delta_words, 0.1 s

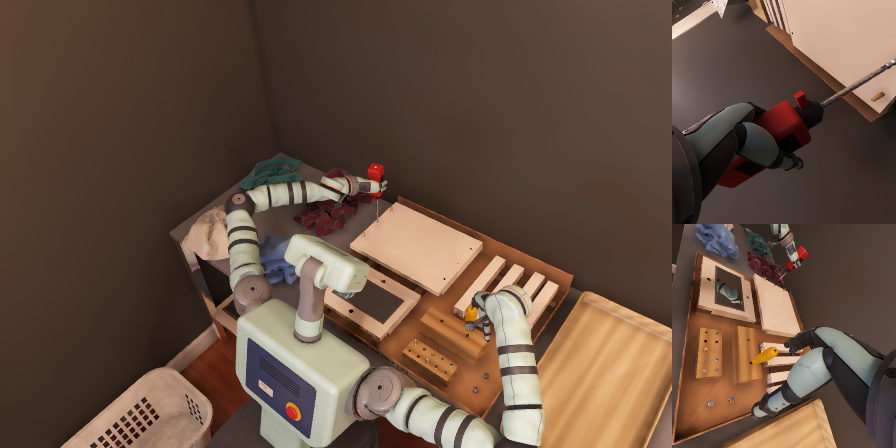R 250 1072 755, 0 100 0, -8 0 100, 81, tips 13 -11 103, 17 89 104, 4 90 105. L 41 1129 1379, 41 31 86, -90 2 43, 17, tips 10 -17 107, 19 -52 102, 4 -41 99. Base. Camera 1373, -6 69 72, 100 9 0

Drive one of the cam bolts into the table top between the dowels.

R right 0t500499500i500501500m500500500 L right 1 down 3 away 1 tipaway 0 close 16t502479497i498521491m501513490 B500500500
